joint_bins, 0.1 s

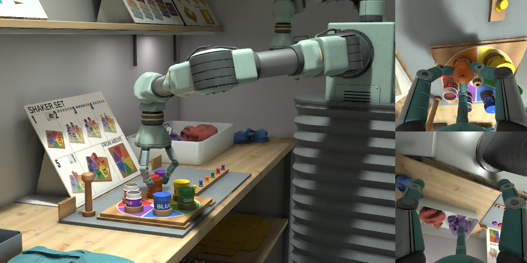R joints -27 133 28 114 -81 84 105, 408 -326 306, 0 0 -100, 0 100 0, 142, tips 0 -82 147, 71 41 147, -71 41 147. L joints 82 64 -95 96 -123 93 -139, 471 407 71, -1 0 -100, -81 -58 1, 34, tips 0 27 145, 15 -15 144, -25 -8 145. Torso joints 396. Base. Camera -368 1642 447, 49 -86 -16, -87 -50 0

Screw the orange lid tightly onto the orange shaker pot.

128 128 128 128 128 128 128 255 128 128 128 128 128 128 128 128 128 128 128 128 129 128 129 130 37 128 139 133 138 121 135 115 122 136 128 128 128 128
